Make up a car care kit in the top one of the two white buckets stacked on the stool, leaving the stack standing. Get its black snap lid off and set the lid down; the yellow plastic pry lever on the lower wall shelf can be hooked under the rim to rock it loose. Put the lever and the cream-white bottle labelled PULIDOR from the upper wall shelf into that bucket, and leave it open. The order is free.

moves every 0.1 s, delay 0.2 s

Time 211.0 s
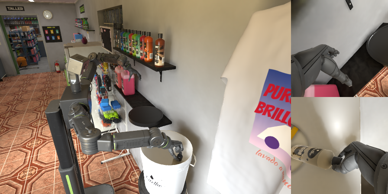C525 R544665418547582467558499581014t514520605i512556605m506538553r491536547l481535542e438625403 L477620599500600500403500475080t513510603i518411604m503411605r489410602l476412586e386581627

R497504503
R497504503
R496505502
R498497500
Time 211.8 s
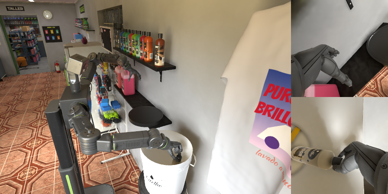C525 R544666418547582467558499581014t512521604i512557605m506538553r491536547l481535542e437626403 L477620599500600500403500474080t513510603i518411604m503411605r489410602l476412586e386581627

hold
R497497502
hold
hold
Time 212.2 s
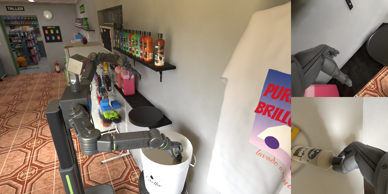C525 R544666418547582467558499581014t513521604i512557605m505538553r491536547l481535542e437626403 L477620599500600500403500475080t513510603i518411604m503411605r489410602l476412586e386581627

R498497501
R498498501t500512497i502488497
Rt500502500i500498500
Rt500499500i500501500
Rt500499500i500501500
Rt500498500i500502500
Rt500498500i500502500
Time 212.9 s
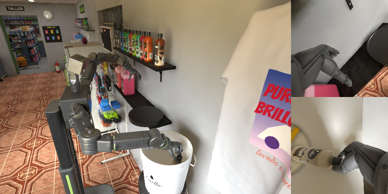C525 R544666418547582467558499581017t513519605i512558606m505538553r491536547l481535542e437626403 L477620599500600500403500475080t513510603i518411604m503411605r489410602l476412586e386580627

Rt500494500i500507500m500499503r500499502l500499502
Rt500489500i500511500m500499506r500499503l501499504
Rt500486500i501514500m500499506r500498506
Rt500490500m500500505r500500504l501499505
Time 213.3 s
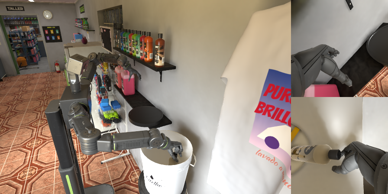C525 R544666418547582467558499581021t513516605i512562606m505537554r491536547l481534543e438626403 L477620599500600500403500475080t513510603i518411604m503411605r489410602l476412586e386580627

Ri500505499m500500504r500500502
Rr500500502
Rl500500501
Rr500500502l500500501
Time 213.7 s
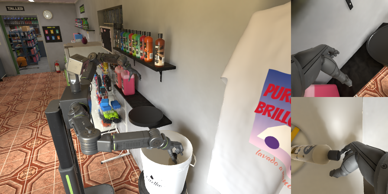C525 R544666418547582467558499581041t513503605i513575605m505536561r492534553l482533549e438626403 L477620599500600500403500475080t513510603i518411604m503411605r489410602l476412586e386580627

R498496501
R497490502r500500501
R495480503
R494469504499500500500
R492459506499500499500
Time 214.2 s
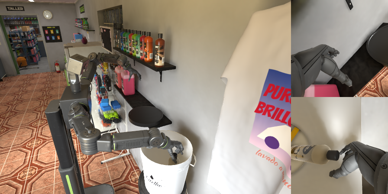C525 R544664418547582467558499581041t513503605i512576605m505536562r492534555l482533550e437626403 L477620599500600500403500474080t513510603i518411604m503411605r489410602l476412586e386580627

R489453508498500497500
R485449510496500495500
R482446512494500492500
R479444514493501491500
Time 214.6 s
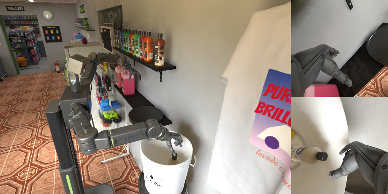C525 R541651420549581466558500582041t513503605i512576605m505536562r492534555l482533550e436624403 L477620599500600500403500474080t513510603i518411604m503411605r489410602l476412586e386580627

R478443515492501489500
R478445515492501489500
R480450514493500490500
R483458512494500492500
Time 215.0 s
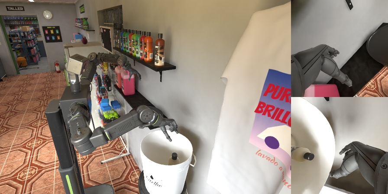C525 R535632424557572459559500581041t513503605i512576605m505536562r492534555l482533550e432623401 L477620599500600500403500474080t513510603i518411604m503411605r489410602l476412586e386580627

R487468509495500494500
R491477506497500496500
R494487504498500497500
hold
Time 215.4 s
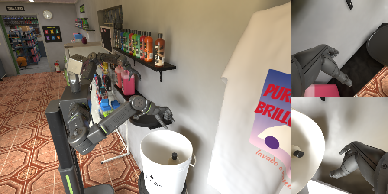C525 R530618428563563454559500581041t513503605i512576605m505536562r492534555l482533550e431622400 L477620599500600500403500474080t513510603i518411604m503411605r489410602l476412586e386580627

hold
R498499501500500500500
hold
hold
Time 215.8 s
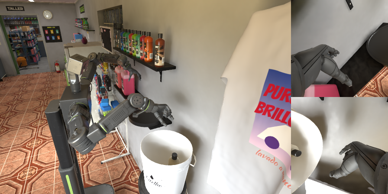C525 R529616428564561453559500581041t513503605i512576605m505536562r492534555l482533550e430622400 L477620599500600500403500475080t513510603i518411604m503411605r489410602l476412586e386580627

hold
hold
hold
hold
